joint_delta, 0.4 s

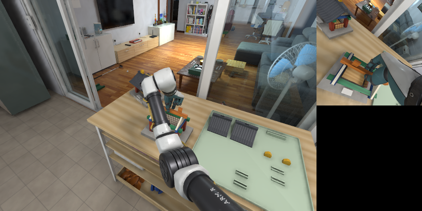R joints 55 -6 66 -28 -99 45, 637 -245 171, -6 9 -99, 63 -77 -11, 7, tips 15 34 125, 25 56 126, 6 57 125, -10 43 56, -22 42 51. Torso joints 354. Base. Camera 94 -27 630, 77 -22 -60, -27 -96 1

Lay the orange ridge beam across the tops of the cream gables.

R438466558399569500493t503516495i498491496m500493497r500499501l501499501 B500500500
